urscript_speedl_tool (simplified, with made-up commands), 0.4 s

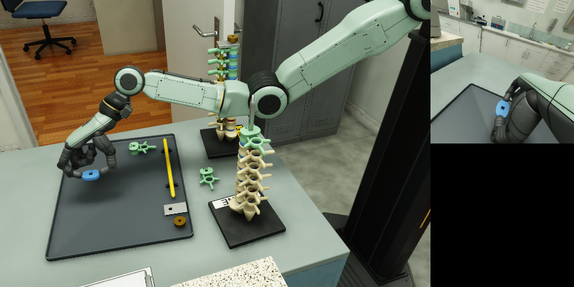R -310 592 642, 6 94 -34, -98 -2 -21, 22, tips 23 27 129, 22 85 131, 8 52 81, -14 50 73. Base. Camera 686, 0 60 80, 100 0 0

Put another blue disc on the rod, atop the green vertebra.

speedl(in_tool([0.030, 0.002, -0.083, 0.00, 0.00, 0.00]), a=5)
rq_move(212)
set_thumb([0.000, 0.000, 0.000])
set_index([0.000, 0.000, 0.000])
set_middle([0.000, 0.000, 0.000])
set_ring([0.000, 0.000, 0.000])
set_base([0.000, 0.000, 0.000])
